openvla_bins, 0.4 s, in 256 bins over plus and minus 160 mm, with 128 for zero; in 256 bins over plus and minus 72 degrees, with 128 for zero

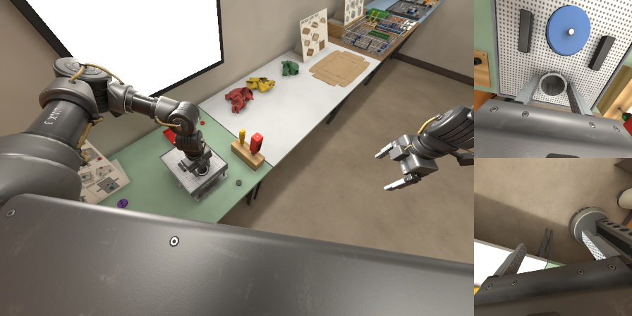R 488 42 521, 0 52 85, -21 84 -51, 110. L -155 49 696, 0 52 86, 71 -61 37, 58. Base. Camera 1595, 0 -52 -86

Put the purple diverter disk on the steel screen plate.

128 128 128 128 128 128 255 101 124 107 128 128 128 134 128 128 128
